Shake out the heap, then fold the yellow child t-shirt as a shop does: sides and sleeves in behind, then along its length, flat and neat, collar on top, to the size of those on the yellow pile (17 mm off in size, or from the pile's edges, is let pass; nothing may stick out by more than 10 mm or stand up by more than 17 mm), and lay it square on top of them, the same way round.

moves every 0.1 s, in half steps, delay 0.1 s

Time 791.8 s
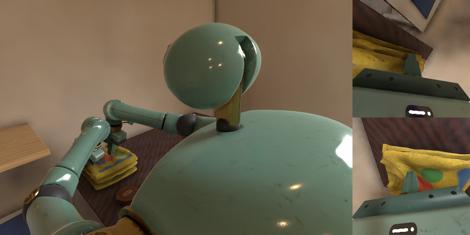C521 R421610440471594517581534453000e506575417 L399612421449582527428442537000e425583335

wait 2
R500496500 L502500502
R500492500 L502496502
R500490500 L502492500500502500500
R500488500 L502488500
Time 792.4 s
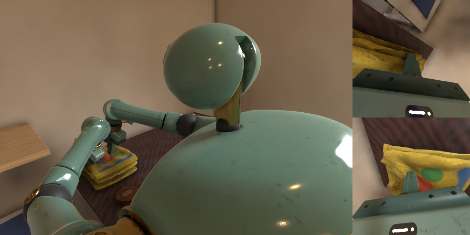C521 R421610440471594517581534453000e506574417 L399612421449582527427442538000e425582336

R502486498 L500488498
R502486498 L500488498
R502482500 L502480498
R502474500500502500500 L502470496498502498500
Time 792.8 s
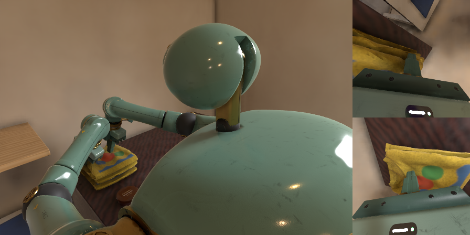C521 R421607440471594517581534453000e506573417 L399610421449582527428442538000e424582335

R504470498 L504466496
R506470498500504500500 L504468494
R506472498500504500500 L504468496
R504474498 L502470496500502498500
